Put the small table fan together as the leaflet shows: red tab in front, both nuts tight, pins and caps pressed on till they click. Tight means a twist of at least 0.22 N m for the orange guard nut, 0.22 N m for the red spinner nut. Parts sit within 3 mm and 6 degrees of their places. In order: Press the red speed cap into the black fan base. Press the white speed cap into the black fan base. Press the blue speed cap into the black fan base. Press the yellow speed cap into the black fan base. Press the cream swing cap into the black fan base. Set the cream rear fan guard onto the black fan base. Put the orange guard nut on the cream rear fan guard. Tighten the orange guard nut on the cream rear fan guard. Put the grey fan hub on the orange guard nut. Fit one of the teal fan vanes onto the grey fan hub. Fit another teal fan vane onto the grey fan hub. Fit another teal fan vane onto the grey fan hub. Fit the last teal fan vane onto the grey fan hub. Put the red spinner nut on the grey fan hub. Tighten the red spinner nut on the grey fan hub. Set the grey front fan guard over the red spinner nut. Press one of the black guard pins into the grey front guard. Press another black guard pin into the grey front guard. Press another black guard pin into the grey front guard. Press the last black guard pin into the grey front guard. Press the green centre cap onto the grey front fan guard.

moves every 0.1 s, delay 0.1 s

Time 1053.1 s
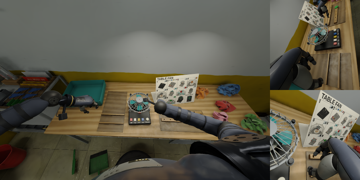C551 R549666340496600501550501586020t515523624i515571626m506544571r490540564l478539556e608607279 L428635322500600500416500445026t515481625i515425625m506457574r490460566l478461559e363571246

R562507491500501499500m500500502r500500502
R560508492500501499500m500500502l500500502e536454485
R560509492500501499500r500500501e530452489
R561510492m500499501
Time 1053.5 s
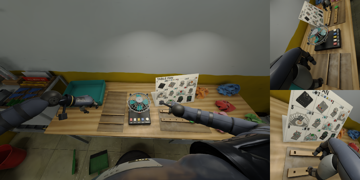C551 R571669337497600500551501586020t515523624i515571626m506544573r490540566l479539558e621593273 L428635322500600500416500445026t515481625i515425625m506457574r490460566l478461559e363571247

R561512491500501499500l500500501
R560513491
R560514492500501499500m500500501
R560515492
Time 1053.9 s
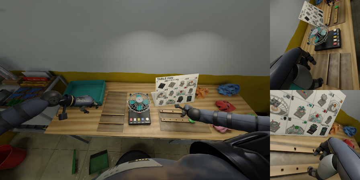C551 R597674333498600501552501585020t515523624i515571626m506543574r490540566l478539559e629575270 L428635322500600500416500445026t515481625i515425625m506457574r490460566l478461559e363571247

R559516492499501499500
R555518492
R538522494500501499500
R519525497
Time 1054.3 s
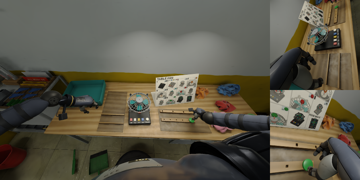C551 R623683330499600500553501585020t515523624i515571626m506543574r490540566l478539559e631569268 L428635322500600500416500445026t515481625i515425625m506457574r490460566l478461559e363571246

R505517499
hold
R499500500
hold
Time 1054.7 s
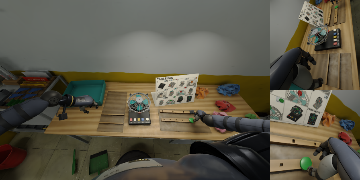C551 R624687330499600500554500584020t515523624i515571626m506543574r490540566l478539559e630573267 L428635322500600500416500445026t515481625i515425625m506457574r490460566l478461559e363571246

hold
hold
Rt500491501i500508500
Rt500485501i500514500
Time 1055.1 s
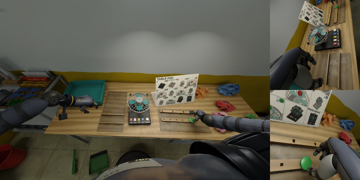C551 R624687330500600500554500584020t515523624i515571626m506543574r490540566l478539559e630573267 L428635322500600500416500445026t515481625i515425625m506457574r490460566l478461559e363571247

hold
hold
hold
hold
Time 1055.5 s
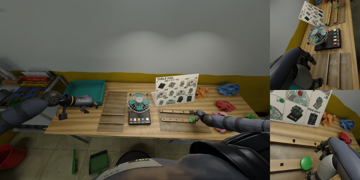C551 R624687330500600500554500584041t515508625i515585626m506544574r490540566l478539559e630573267 L428635322500600500416500445026t515481625i515425625m506457574r490460566l478461559e363571247

R500506500
R500518500
R500526500
R500526500
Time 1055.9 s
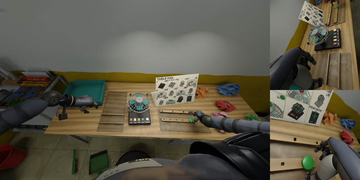C551 R624692330499600500553501584042t515508625i515585626m506544574r490540566l478539559e630577267 L428635322500600500416500445026t515481625i515425625m506457574r490460566l478461559e363571247

R500518501500500499500
R500508500
hold
hold
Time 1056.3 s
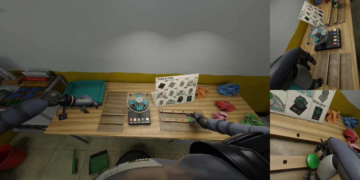C551 R624699330500600500553500585042t515508625i515585626m506544574r490540566l478539559e627585265 L428635322500600500416500445026t515481625i515425625m506457574r490460566l478461559e363571247

hold
Rt500507500i500493500
Rt500510500i500489500
Ri500489500
Rt500509500i500495500
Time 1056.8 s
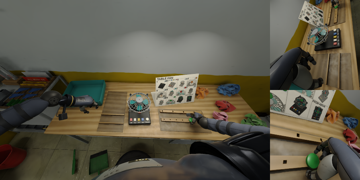C551 R624699330500600500554500584031t515514625i515577626m506544574r490540566l478539559e627585265 L428635322500600500416500445026t515481625i515425625m506457574r490460566l478461559e363571246

Rt500500499i500497499
Rt500505499i500491499m500500498r500500499l501500499
Rt501510498i501485497m500500497r500500497l501500497
Rt501515497i502482496m500500497
